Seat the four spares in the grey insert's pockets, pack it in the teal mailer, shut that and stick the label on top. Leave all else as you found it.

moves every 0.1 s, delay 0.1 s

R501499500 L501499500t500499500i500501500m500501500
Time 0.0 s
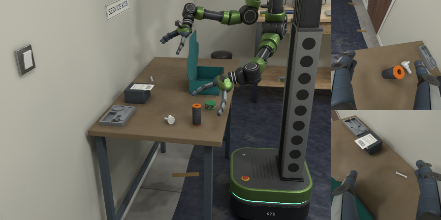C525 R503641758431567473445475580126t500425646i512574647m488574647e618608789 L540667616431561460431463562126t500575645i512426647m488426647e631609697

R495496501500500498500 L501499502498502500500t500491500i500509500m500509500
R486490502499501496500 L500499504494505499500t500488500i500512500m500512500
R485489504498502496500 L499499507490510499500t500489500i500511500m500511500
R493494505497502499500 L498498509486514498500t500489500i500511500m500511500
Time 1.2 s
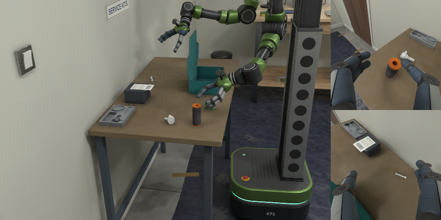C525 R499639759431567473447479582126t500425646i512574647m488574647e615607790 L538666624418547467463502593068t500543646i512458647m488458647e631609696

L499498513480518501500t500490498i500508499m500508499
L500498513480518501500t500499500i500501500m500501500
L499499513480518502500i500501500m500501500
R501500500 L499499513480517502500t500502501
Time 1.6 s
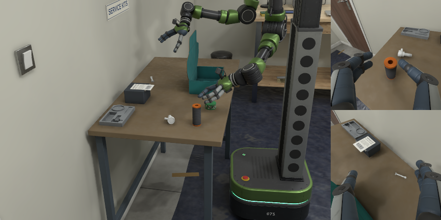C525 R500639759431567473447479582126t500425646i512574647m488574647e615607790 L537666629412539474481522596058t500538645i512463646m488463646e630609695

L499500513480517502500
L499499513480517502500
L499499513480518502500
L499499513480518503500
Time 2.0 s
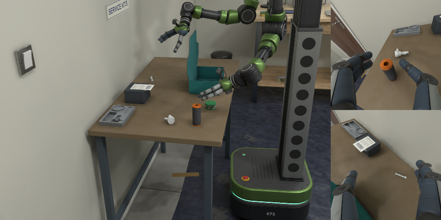C525 R500639759431567473447479582126t500425646i512574647m488574647e615607790 L536665632407533482496540592060t500539645i512462646m488462646e630609695

L500499512480518503500
L500499513480518503500
L499499513480518503500
L499499513480518503500
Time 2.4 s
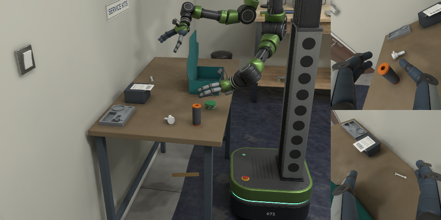C525 R500639759431567473447479582126t500425646i512574647m488574647e615607790 L536665637404526495513561578060t500539646i512462646m488462646e630609694

L499499513480518503500
L499499513480518503500
L499499513480518503500
L499499513480518503500
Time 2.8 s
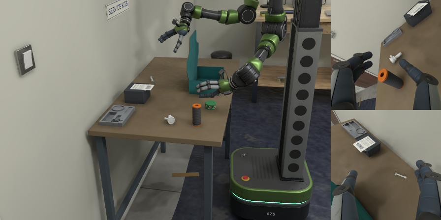C525 R500639759431567473447479582126t500425646i512574647m488574647e615607790 L535665641403524507523575562060t500539646i512462646m488462646e630609693

L499498513481518503500
L499498513481518503500
L500498511485515503500
L500499507490510502500
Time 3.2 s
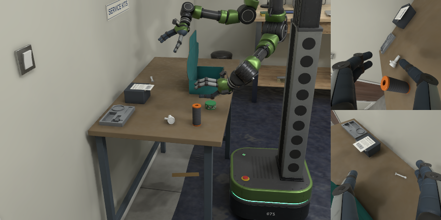C525 R500639759431567473447479582126t500425646i512574647m488574647e615607790 L535665645405524521530587540060t500539646i512462646m488462646e630609693

hold
hold
hold
hold
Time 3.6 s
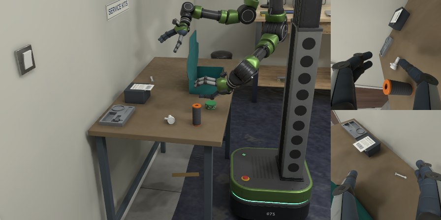C525 R500639759431567473447479582126t500425646i512574647m488574647e615607790 L534665646406524526531589533060t500539646i512462646m488462646e630609692

hold
hold
L502499501
R502498501
hold
L502499500
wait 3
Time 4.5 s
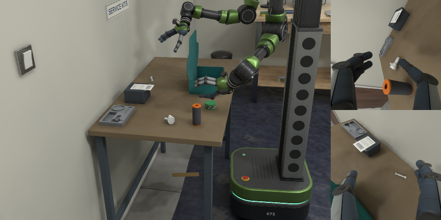C525 R500639760431567473447479582126t500425646i512574647m488574647e615607790 L535665647406524526531589533060t500539646i512462646m488462646e630609692

L500499504494505501500
L500498509488511502500
L499498512484516503500
L499498513482518503500
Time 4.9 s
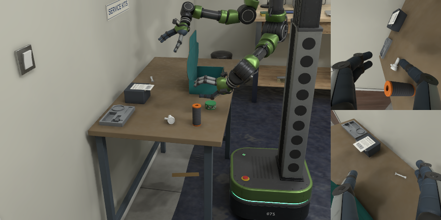C525 R500639760431567473447479582126t500425646i512574647m488574647e615607790 L535665649408525531532592522060t500539646i512462646m488462646e631609692

L499498514481519503500
L499498514481519502500
L499498515481519502500
L499498514481519502500
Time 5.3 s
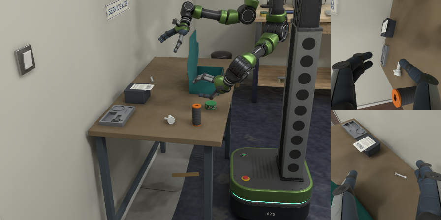C525 R500639760431567473447479582126t500425646i512574647m488574647e615607790 L534664653414529542532595499060t500539646i512462646m488462646e631609692

L499498514482520502500
L499498514482520502500
L499498515482520502500
L499498515482520502500
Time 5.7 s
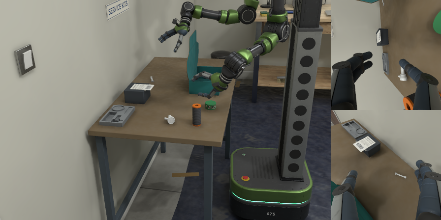C525 R500639760431567473447479582126t500425646i512574647m488574647e615607790 L534664657424537553527593474060t500539646i512462646m488462646e632609691

L499497515482520502500
L499497515482519502500
L499497516482519502500
L500497516482520502500
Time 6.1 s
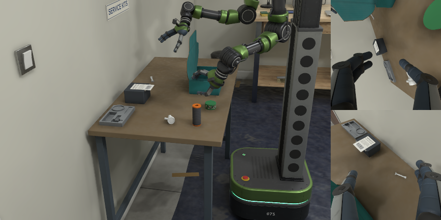C525 R500639760431567473447479582126t500425646i512574647m488574647e615607790 L533664663437548561516585449060t500539646i512462646m488462646e634609690

L499497516482520502500
L499497516482520501500
L499497516482520501500
L499497516482520501500
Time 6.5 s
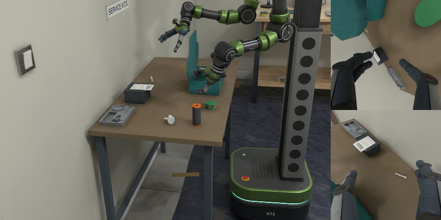C525 R500639760431567473447479582126t500425646i512574647m488574647e615607790 L533663668449559563502573432060t500539646i512462646m488462646e635609689

L500497517482520501500
L500497517482519501500
L500497517482519501500
L499496517481519501500
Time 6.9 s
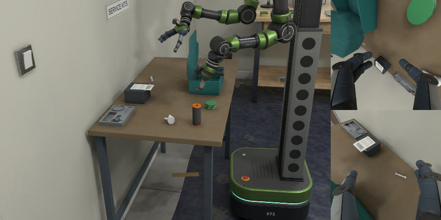C525 R500639760431567473447479582126t500425646i512574647m488574647e615607790 L533663672461570560487560421060t500539646i512462646m488462646e636609687

L500496517481520501500
L500496518482520501500
L500497517482519501500
L500497516483517501500
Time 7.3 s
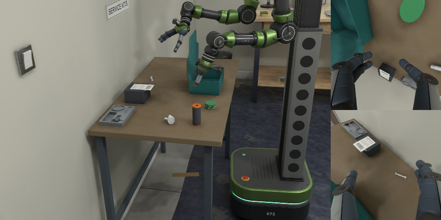C525 R500639760431567473447479582126t500425646i512574647m488574647e615607790 L533662677472581552469544415060t500539646i512462646m488462646e638609685

L500497514486514501500
L501498511490511501500
L501499507494507500500
L501499503
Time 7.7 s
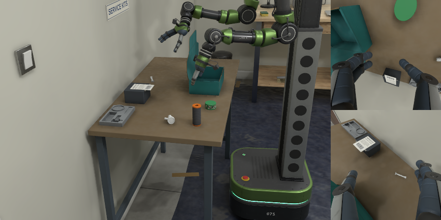C525 R500639760431567473447479582126t500425646i512574647m488574647e615607790 L533662681479588543455530416060t500539646i512462646m488462646e639609683

hold
hold
hold
B500502499
B501509494
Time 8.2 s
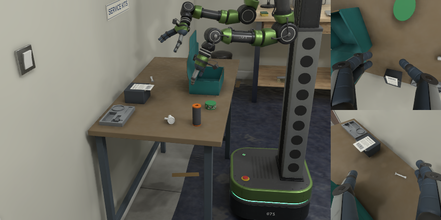C525 R500639760431567473447479582126t500425646i512574647m488574647e615607790 L533662681480588542454529416060t500539646i512462646m488462646e638609683

B503520487
B504531481
R499500495500500500500 B506540476
B507548470
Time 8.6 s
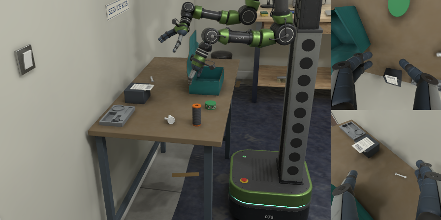C525 R499639758430567475450479584126t500425646i512574647m488574647e615607784 L528662678481589542451529418060t500539646i512462646m488462646e634609676

B508554466
B509559463
B510562461
B510563460
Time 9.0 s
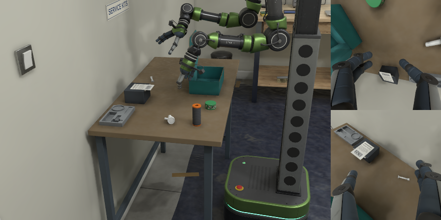C525 R494639750428567483459479589126t500425646i512574647m488574647e612607765 L515662667486588544443529423060t500539646i512462646m488462646e622609656

B510562461
R501499499 B509560462
B509556465
B508550468
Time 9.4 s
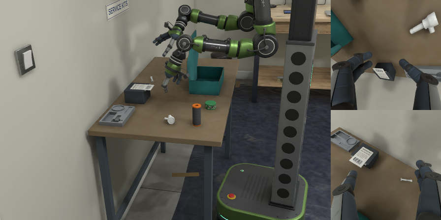C525 R488639742426567491470479593126t500425646i512574647m488574647e608607744 L500662658491588546434530431060t500539646i512462646m488462646e604609635

B506543473
B504534478
B503524485
B502514491
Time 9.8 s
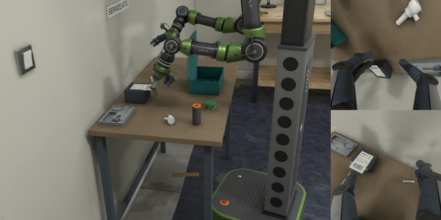C525 R483639738426567497477479595126t500425646i512574647m488574647e603607729 L489662653495588547429530436060t500539646i512462646m488462646e590609621

hold
hold
L502499501500500501500
L501499500
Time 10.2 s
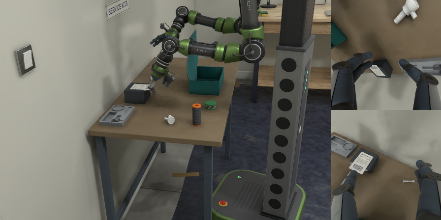C525 R484639738426567498478479595126t500425646i512574647m488574647e602607727 L488662653495588546429529436060t500539646i512462646m488462646e588609618

hold
hold
L502503496497504500500
L504506494494508499500
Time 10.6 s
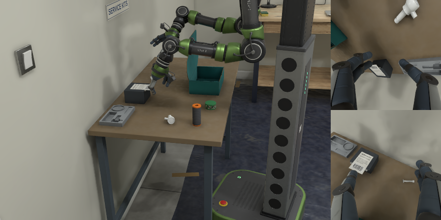C525 R483639738426567498478479595126t500425646i512574647m488574647e602607727 L488662653495588547428529437060t500539646i512462646m488462646e588609618

L507510490491513499500
L509513487489517499500
L510517484487519499500
L511519483487521498500
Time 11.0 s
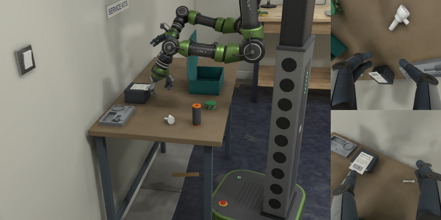C525 R483639738426567498478479595126t500425646i512574647m488574647e602607727 L490665649501592538420524445060t500539646i512462646m488462646e587609618

L512521482487522498500
L512523481487522497500
L512523481488523497500
L512523481489523497500
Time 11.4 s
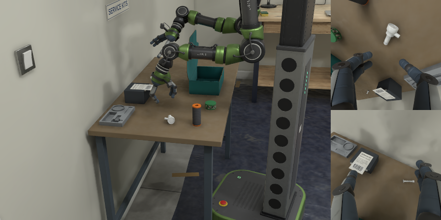C525 R483639738426567498478479595126t500425646i512574647m488574647e602607727 L493672643511597523410520461060t500539646i512462646m488462646e587609618

L511522482489522497500
L509520483490521497500
L507517486492517497500
L505512489494513498500
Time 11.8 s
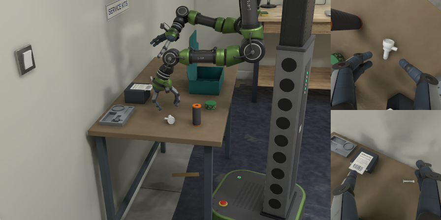C525 R483639738426567498478479595126t500425646i512574647m488574647e602607727 L497680637519598507403520483060t500539646i512462646m488462646e587609619

L503508493496508499500
hold
hold
hold
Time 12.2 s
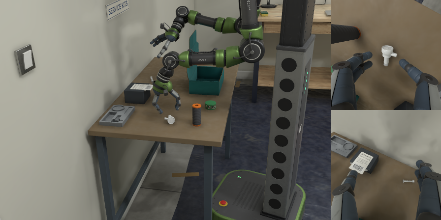C525 R483639738426567498478479595126t500425646i512574647m488574647e602607727 L497682635521598503403521489060t500539646i512462646m488462646e587609619

L501499500
hold
L501501500
L502511500
L503523500
L503530500
